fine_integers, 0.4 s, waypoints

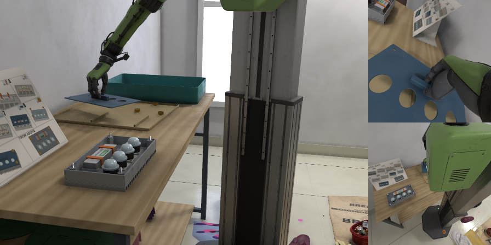R 73 -662 99, -2 1 -100, 100 -8 -2, 8, tips 15 33 124, 25 57 125, 7 57 126, -10 38 58. Base. Camera 1207 533 461, -80 -53 -28, -56 83 2
7321,-66218,9948,-23002,-21137,170,835,1533,3348,12432,2457,5655,12546,693,5711,12551,-992,3817,5833,0,0,0

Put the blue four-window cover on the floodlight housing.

21458,-60537,8828,-25569,-17789,195,0,1826,5887,11408,2130,4320,11987,560,4512,11971,-993,3809,5831,-5,0,10
